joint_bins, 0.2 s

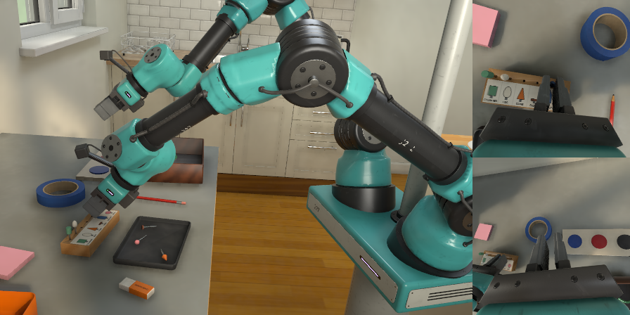R joints 0 30 110 -125 22 -65, 744 -251 207, 76 -10 -64, -13 -99 0, 13. L joints -14 55 80 129 -13 31, 765 -37 51, 61 -24 -75, -38 -93 -1, 9. Camera 714 824 509, -27 -89 -37, -96 26 7

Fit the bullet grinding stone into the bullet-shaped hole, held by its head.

128 128 128 128 128 128 36 128 128 128 128 128 128 21
